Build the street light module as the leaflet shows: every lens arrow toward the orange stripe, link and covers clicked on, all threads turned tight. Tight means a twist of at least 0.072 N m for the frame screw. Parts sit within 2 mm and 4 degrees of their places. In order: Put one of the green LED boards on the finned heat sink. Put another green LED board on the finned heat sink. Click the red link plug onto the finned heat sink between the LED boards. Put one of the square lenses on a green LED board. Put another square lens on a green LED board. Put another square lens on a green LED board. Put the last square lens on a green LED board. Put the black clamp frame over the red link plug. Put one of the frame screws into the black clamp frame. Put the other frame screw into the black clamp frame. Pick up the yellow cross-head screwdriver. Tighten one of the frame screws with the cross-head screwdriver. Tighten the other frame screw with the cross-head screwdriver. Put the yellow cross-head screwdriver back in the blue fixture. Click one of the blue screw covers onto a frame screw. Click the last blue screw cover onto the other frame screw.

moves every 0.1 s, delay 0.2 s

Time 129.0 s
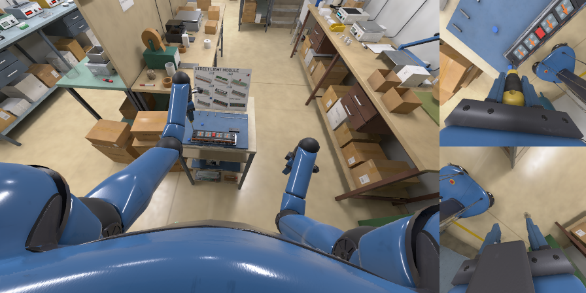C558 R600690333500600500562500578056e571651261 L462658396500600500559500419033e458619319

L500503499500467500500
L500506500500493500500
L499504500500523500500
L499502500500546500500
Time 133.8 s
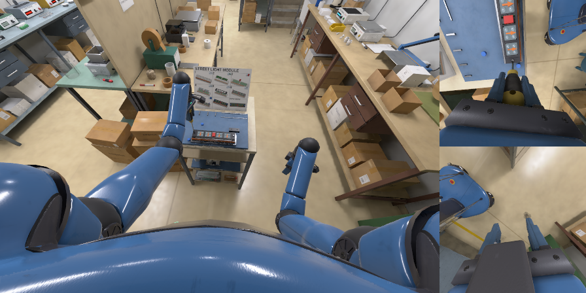C558 R600690333500600500562500578056e571651261 L462658397500600500474500403033e458618319

L500499499500442500500
L500500499500443500500
L501500499500443500500
L501500499501447500500
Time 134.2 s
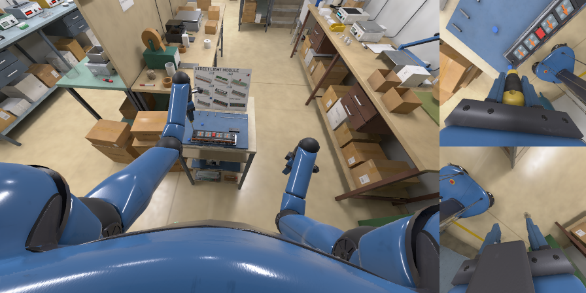C558 R600690333500600500562500578056e571651261 L462658397500600500559500419033e458619319

L501503499500467500500
L500506499500493500500
L499504500500523500500
L499503500500546500500
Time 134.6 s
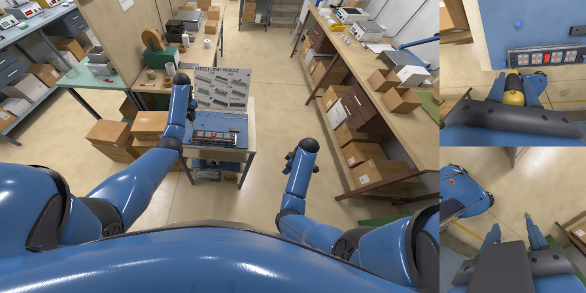C558 R600690333500600500562500578056e571651261 L462659396500600500595500468033e458619319

L499503501500556500500
L499503501500558500500
L499503501500558500500
L499503501500558500500
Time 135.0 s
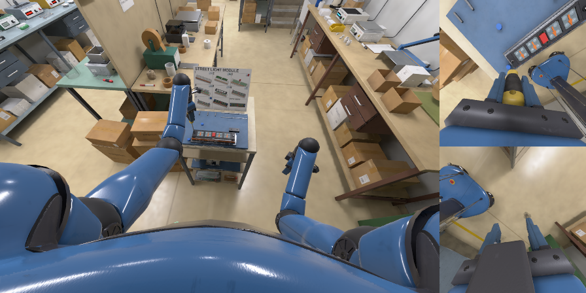C558 R600690333500600500562500578056e570651261 L462659397500600500553500415033e458619319

L500503502500558500500
L500503502500558500500
L500503501501559500500
L500503501501559500500
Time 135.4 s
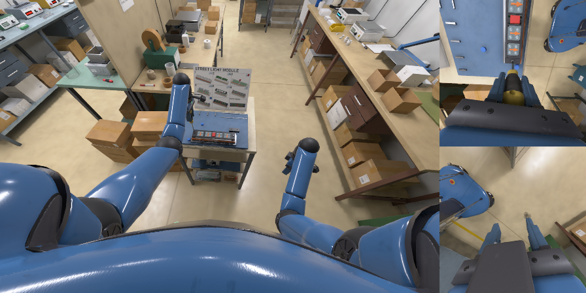C558 R600690333500600500562500578056e571651261 L462659397500600499469500405033e458619320

L500503502500558500500
L501503502500558500500
L501503501501558500500
L501503501501559500500
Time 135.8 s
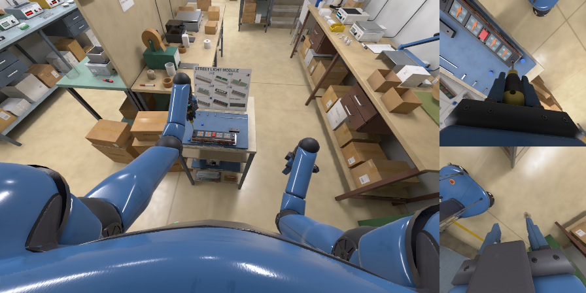C558 R600690333500600500562500578056e571651261 L462659397500600499407500464033e458618320

L501503501501558500500
L501503501501558500500
L501503500501559499500
L501503500500559499500
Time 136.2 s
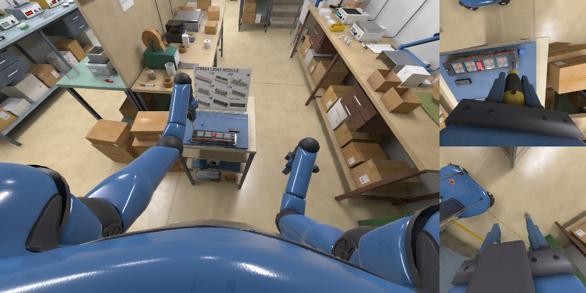C558 R600690333500600500562500578056e571651261 L463659397499600499413500549033e458618320

L501503500500558499500
L501503500500558499500
L501503499500558499500
L501503499501555499500
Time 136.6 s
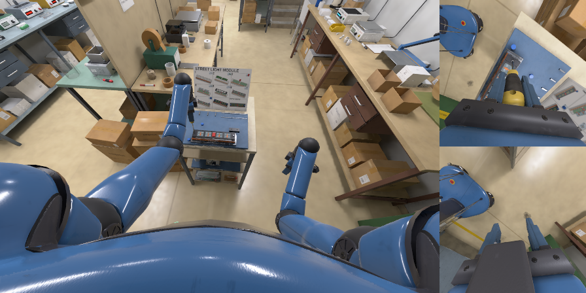C558 R600690333500600500562500578056e571651261 L463659397499600499482500598033e459618320

L500503500500534499500
L500503500500512499500
hold
L501503500
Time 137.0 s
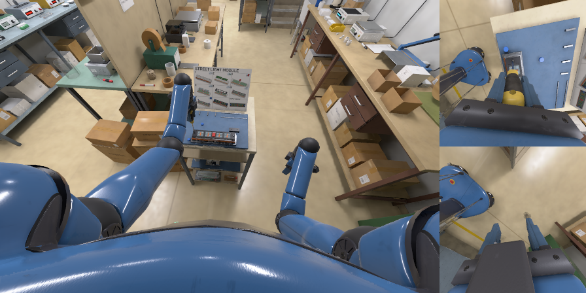C558 R600690333500600500562500578056e571651261 L463659397499600500543500590033e459619319

hold
L501499500
L501496500500497499500
L501495501500476499500
L501497501500454500500
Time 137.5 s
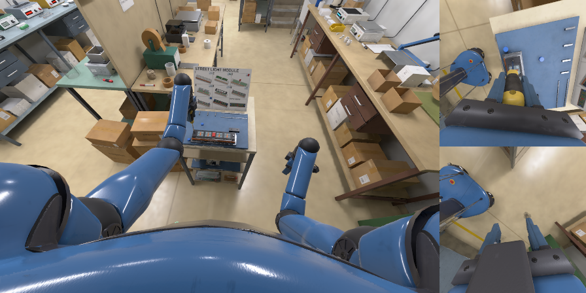C558 R600690333500600500562500578056e571651261 L463659396499600500543500590033e459619319

L500499500500445500500
L500499500500443500500
L499499500500443500500
L499499501500443500500
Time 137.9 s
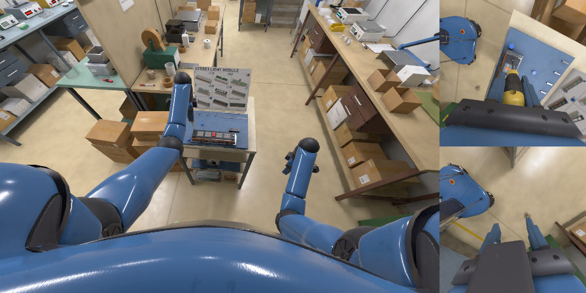C558 R600690333500600500562500578056e571651261 L463658397500600500476500597033e459619319

L499500501500442500500
L499499500500443500500
L499499500500443500500
L499499500500443500500
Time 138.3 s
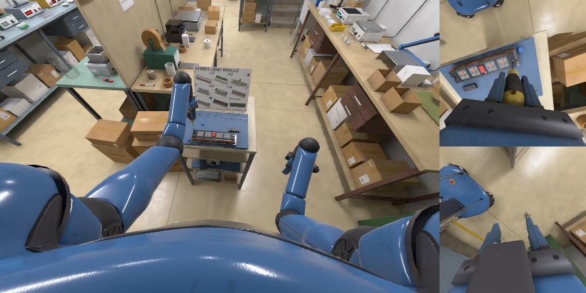C558 R600690333500600500562500578056e571651261 L463658397500600499410500543033e459618320

L499500499501443500500
L499500499501443500500
L499499499500442500500
L499499499500442499500
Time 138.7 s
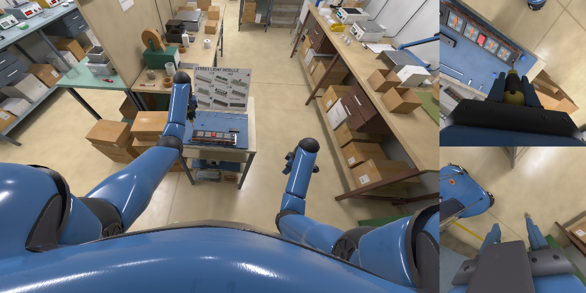C558 R600690333500600500562500578056e571651261 L463658397500600500409500458033e458618320

L499500499500443500500
L500500499500443500500
L500499499500443500500
L500499498500443500500
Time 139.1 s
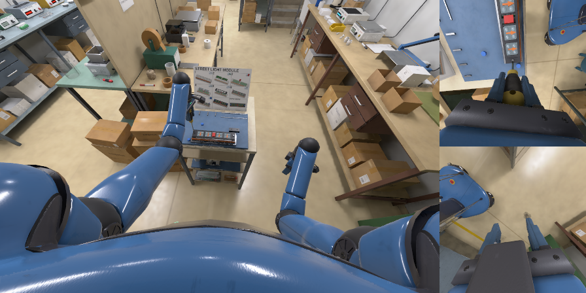C558 R600690333500600500562500578056e571651261 L462658397500600500475500403033e458618319

L500499498500443500500
L501499499500443500500
L501499499500442500500
L501500499501447500500
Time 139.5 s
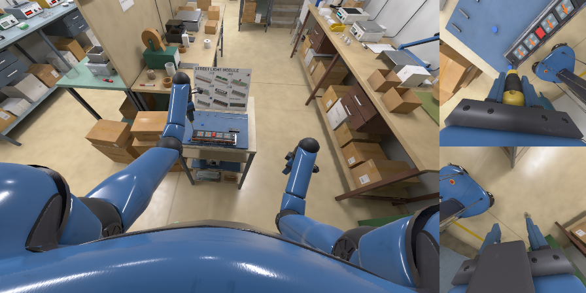C558 R600690333500600500562500578056e571651261 L462658396500600500559500419033e458619319

L501504499501468500500
L500506500500493500500
L499504500499522500500
L499504500500546500500
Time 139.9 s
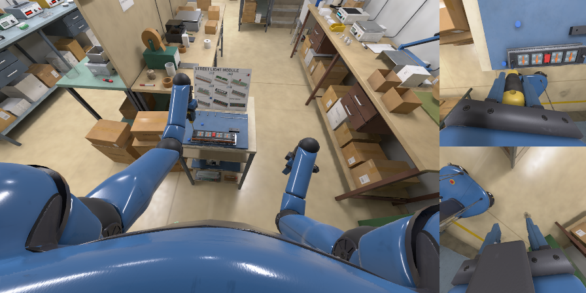C558 R600690333500600500562500578056e571651261 L463659396500600501594500467033e458620318

L499503500500556500500
L499503501500558500500
L499503501500558500500
L499503501500559500500
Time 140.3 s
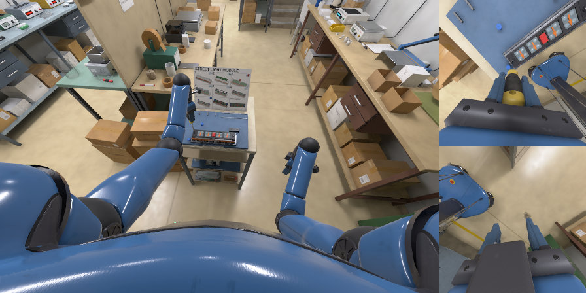C558 R600690333500600500562500578056e570651261 L462659397500600500553500415033e458619319

L499503502500558501500
L500503502500558501500
L500503502500558500500
L500503502501558500500
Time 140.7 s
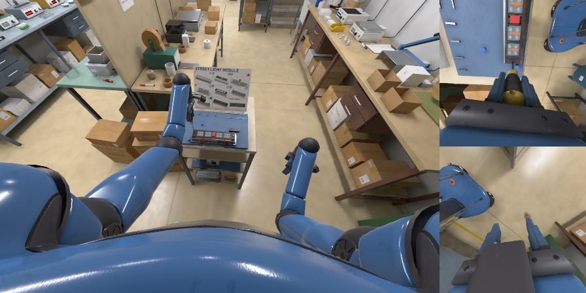C558 R600690333500600500562500578056e570651261 L462659397500600500469500405033e458619320

L500503502501559500500
L500503502501559500500
L501503501501558500500
L501503501501558500500
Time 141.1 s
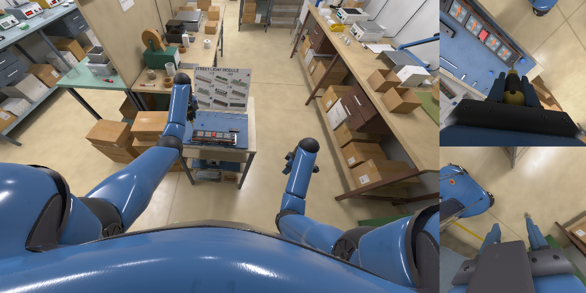C558 R600690333500600500562500578056e571651261 L463659397500600499407500464033e458618320

L501503501501559500500
L501503501500558499500
L501503501500558499500
L501503500501559499500
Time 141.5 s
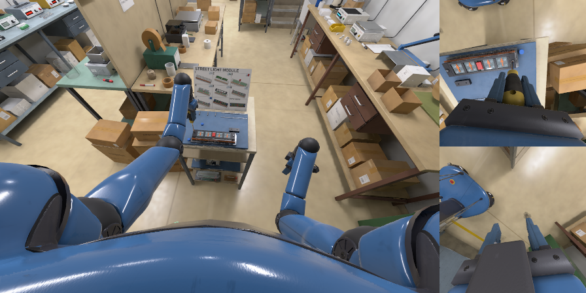C558 R600690333500600500562500578056e571651261 L463659397499600499413500549033e458618320

L501503500501559499500
L501503500500558499500
L501504500500558499500
L501504499500554499500
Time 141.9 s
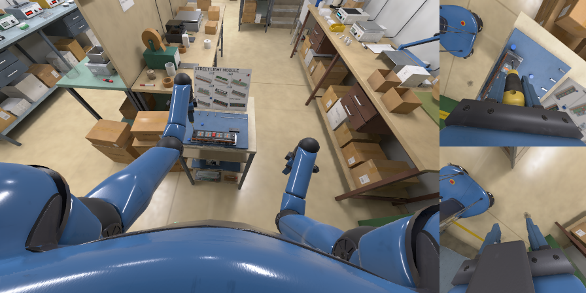C558 R600690333500600500562500578056e571651261 L463659397499600500483500598033e459619320

L501503499500534499500
L501503500500513499500
hold
hold
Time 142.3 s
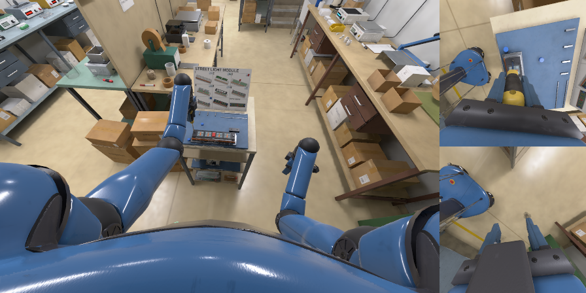C558 R600690333500600500562500578056e571651261 L463659397499600500543500590033e459619319

L501500500
L501496500500496499500
L501496500500476499500
L501497501500454499500
L500498500500445500500
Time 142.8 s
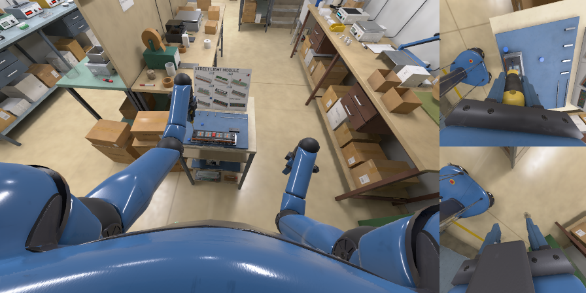C558 R600690333500600500562500578056e571651261 L463659396499600500542500591033e459619319

L500499500500443500500
L499500501500443500500
L499499501500443500500
L499499501500443500500
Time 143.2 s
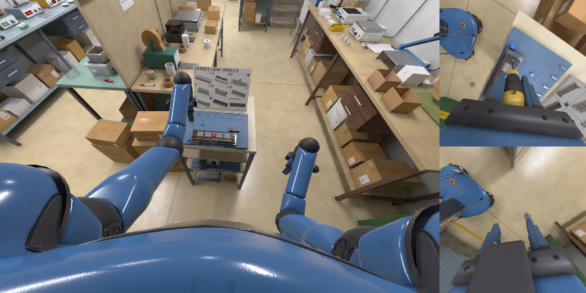C558 R600690333500600500562500578056e571651261 L463658397500600500466500594033e459618319

L499499500500442500500
L499499500500442500500
L499500499500443500500
L499500499500443500500
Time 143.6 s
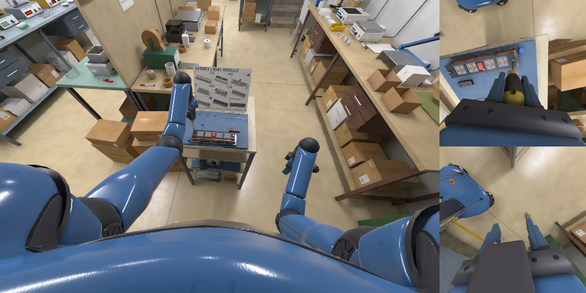C558 R600690333500600500562500578056e571651261 L463658397500600500406500533033e458618320

L499500499500443500500
L499499499500443500500
L499499499500443500500
L500499499501442500500
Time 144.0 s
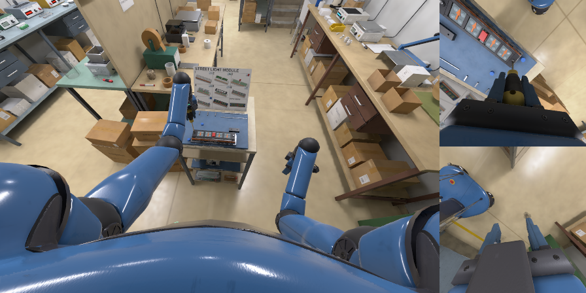C558 R600690333500600500562500578056e571651261 L462659397500600499414500448033e458618320

L500499499501442500500
L500500499500443500500
L500500499500443500500
L500499499500443500500
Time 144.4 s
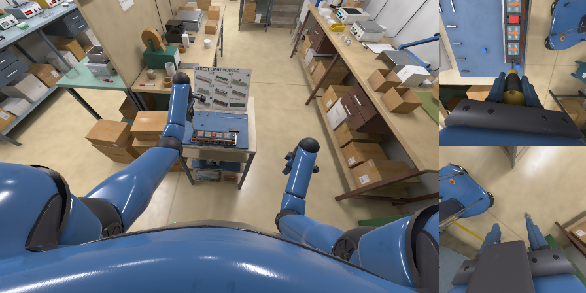C558 R600690333500600500562500578056e571651261 L462658397500600500486500401033e458619319

L501499498500443500500
L501499499500443500500
L501500499500447500500
L500503499500467500500
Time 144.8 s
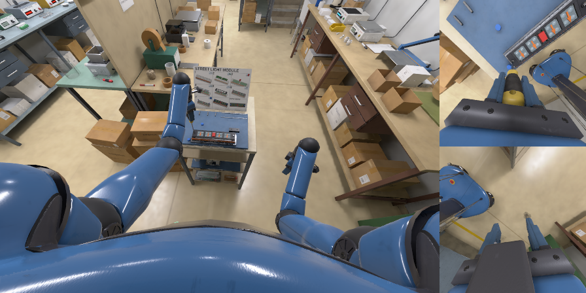C558 R600690333500600500562500578056e571651261 L462658396500600500567500426033e458619319

L500506499500493500500
L500505500500522500500
L499504500500546500500
L499504501500556500500
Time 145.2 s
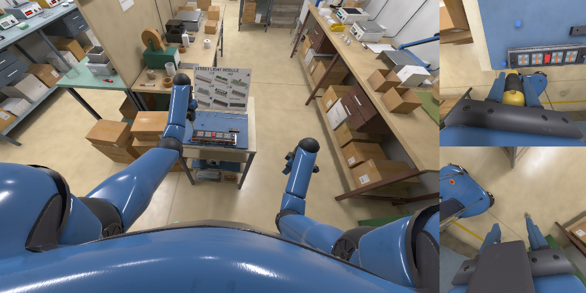C558 R600690333500600500562500578056e571651261 L462659396500600500594500466033e458619319

L499504501500558500500
L499504501500558500500
L499504502500558500500
L499504502500559500500
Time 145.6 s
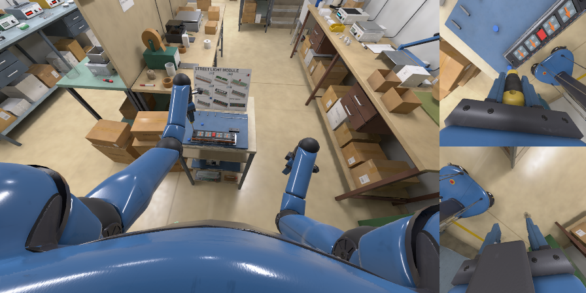C558 R600690333500600500562500578056e570651261 L462660397500600500544500410033e458619319

L500504502500559500500
L500504502501558500500
L500504502501558500500
L500504502501558500500
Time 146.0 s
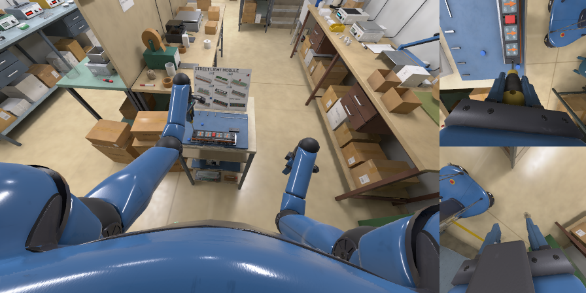C558 R600690333500600500562500578056e570651261 L462660397500600499458500409033e458618320

L501504502501559500500
L501504501501559500500
L501504501501558500500
L501504501501558500500
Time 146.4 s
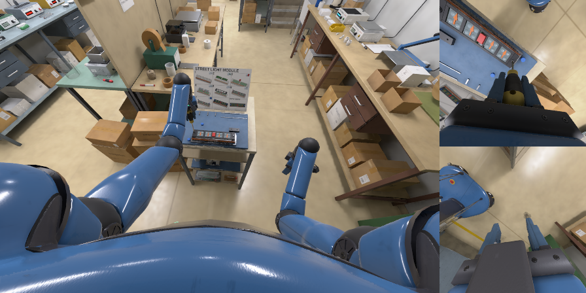C558 R600690333500600500562500578056e571651261 L462660397500600499403500475033e458618320

L501504501500558500500
L501504501500558499500
L501504500500559499500
L501504500501559499500
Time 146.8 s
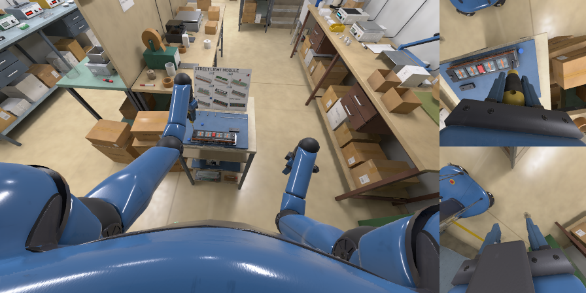C558 R600690333500600500562500578056e571651261 L463660397499600499419500558033e459618320

L501504500500558499500
L501504500500558499500
L501504499500555499500
L501504499500534499500
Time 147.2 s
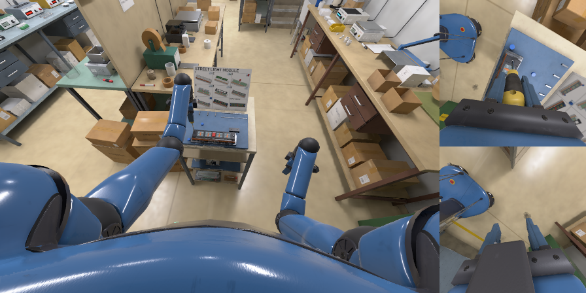C558 R600690333500600500562500578056e571651261 L463660397499600500493500600033e459618320

L501504500500512499500
hold
hold
L501500500
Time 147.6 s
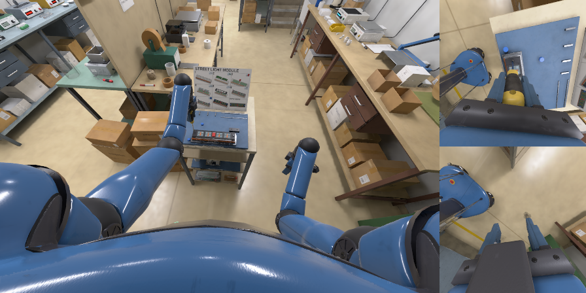C558 R600690333500600500562500578056e571651261 L463660397499600500543500590033e459619319

L501497500500497499500
L501496501500476499500
L501497501500454499500
L500498500501445500500
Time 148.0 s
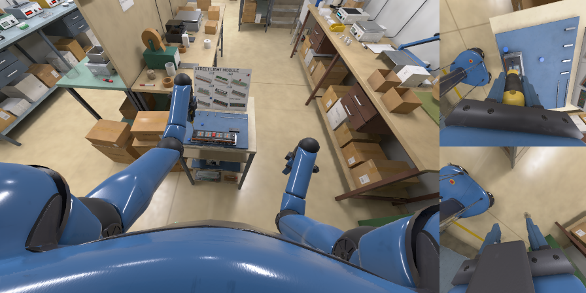C558 R600690333500600500562500578056e571651261 L463659396499600500542500591033e459619319

L500499500501443500500
L500499500500442500500
L499500501500443499500
L499500501500443499500
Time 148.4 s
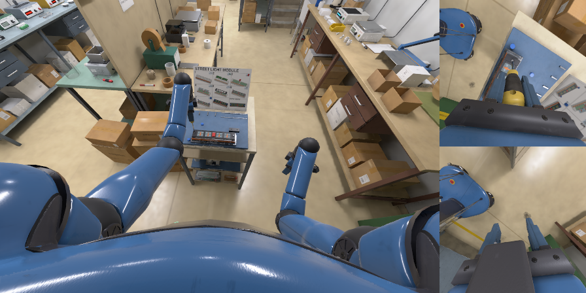C558 R600690333500600500562500578056e571651261 L463659397499600500466499594033e459619319

L499499500500443500500
L499499500500443500500
L499499500500443500500
L499499499500442500500
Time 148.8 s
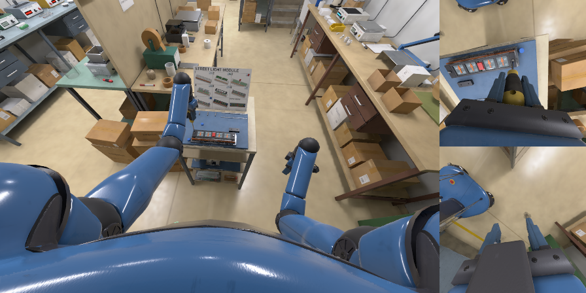C558 R600690333500600500562500578056e571651261 L463659397500600500406500533033e459618319

L499499499500442500500
L499500499500443500500
L499500499500443500500
L499500499500443500500
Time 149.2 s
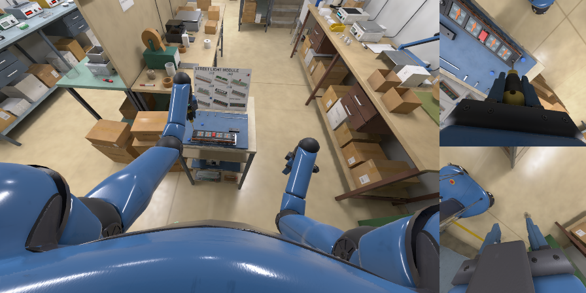C558 R600690333500600500562500578056e571651261 L462659397500600500415500448033e458618320

L500499499501443500500
L500499499501443500500
L500499498500443500500
L500499498500443500500
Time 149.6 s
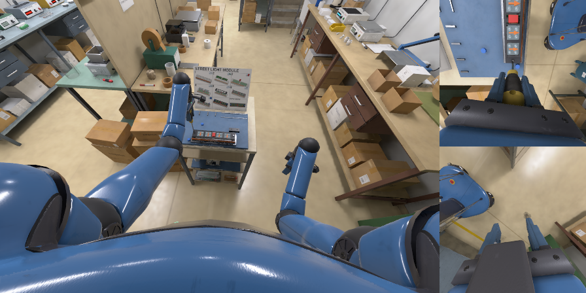C558 R600690333500600500562500578056e571651261 L462659397500600500485500401033e458619319

L501500499500442500500
L501500499500442500500
L501500499500447500500
L500503499500467500500
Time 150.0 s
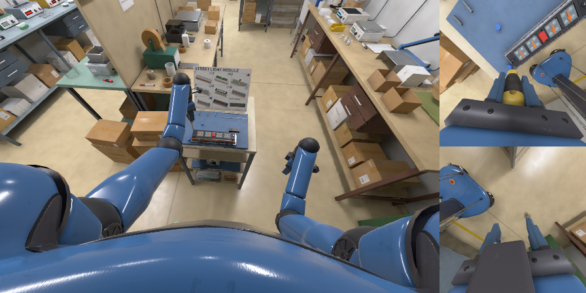C558 R600690333500600500562500578056e571651261 L462659396500600500567500426033e458619319

L500506500500493500500
L500505500500523500500
L499504500500546500500
L499504500500556500500
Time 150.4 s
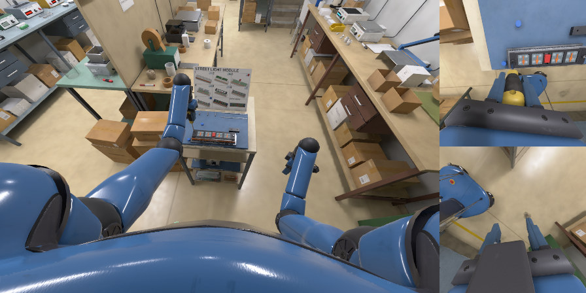C558 R600690333500600500562500578056e571651261 L462660397500600500594500466033e458619319

L499504501500558500500
L499504501500559500500
L499504502500559500500
L499504502500558500500
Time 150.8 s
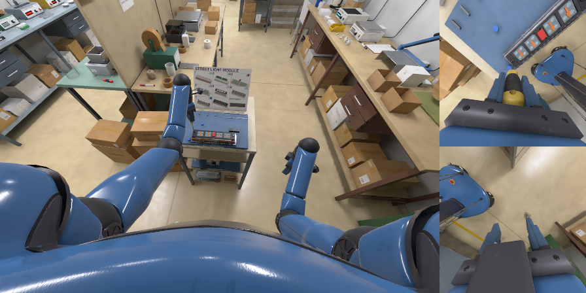C558 R600690333500600500562500578056e570651261 L462660397500600500544500410033e458619319

L499504502500558500500
L500504502500558500500
L500504502501559500500
L500504501501559500500
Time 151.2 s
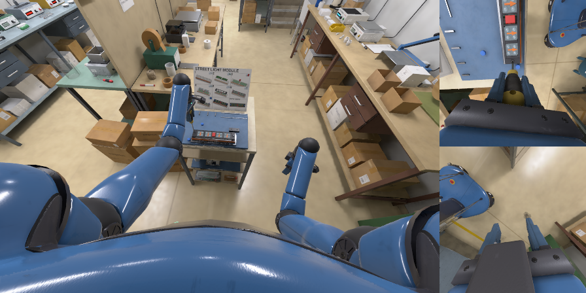C558 R600690333500600500562500578056e570651261 L462660397500600499458500409033e458618320

L501504501501558500500
L501504501501558500500
L501504501501559500500
L501504501500559500500
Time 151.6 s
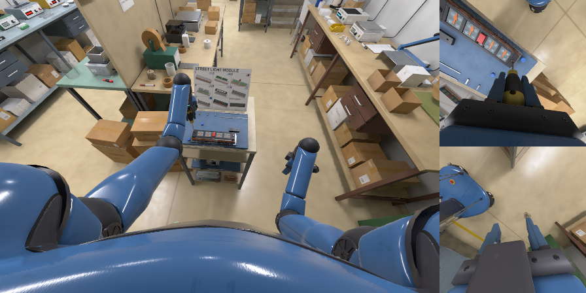C558 R600690333500600500562500578056e571651261 L462660397500600499403500474033e458618320

L501504501500559500500
L501504501500559499500
L501504500501558499500
L501504500501558499500
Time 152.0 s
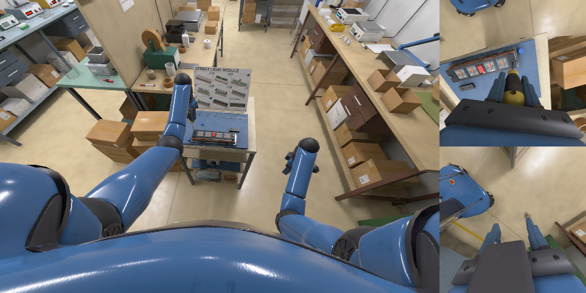C558 R600690333500600500562500578056e571651261 L463660397499600499419500558033e459618320

L501504500500559499500
L501504500500559499500
L501504499500554499500
L501504499500534499500
